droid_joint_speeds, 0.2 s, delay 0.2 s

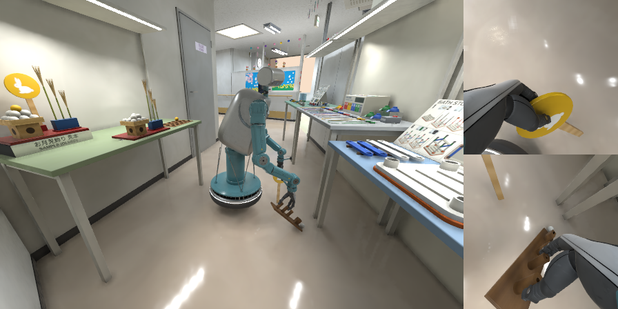R joints 28 14 -24 66 14 -64 -6, 395 -247 243, -57 -26 -78, 71 31 -63, 78, tips 15 4 125, 21 97 127, 4 95 126. L joints 26 26 -39 77 30 -63 123, 399 198 255, -2 -66 -75, 13 -75 65, 3, tips 16 -38 124, 21 -57 125, 4 -57 125. Torso joints 18. Base. Camera 224 -1296 1036, -18 91 -37, 98 19 -1

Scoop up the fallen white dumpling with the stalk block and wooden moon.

[0.09, 0.02, 0.00, -0.12, 0.07, 0.05, -0.14, 0.34, 0.000, 0.000, 0.000, 0.000, 0.000, 0.000, 0.000, 0.000, 0.000, 0.00, 0.00, 0.00, 0.00, 0.00, 0.00, 0.00, 1.00, 0.000, 0.000, 0.000, 0.000, 0.000, 0.000, 0.000, 0.000, 0.000, 0.000, 0.000, 0.000, 0.00]
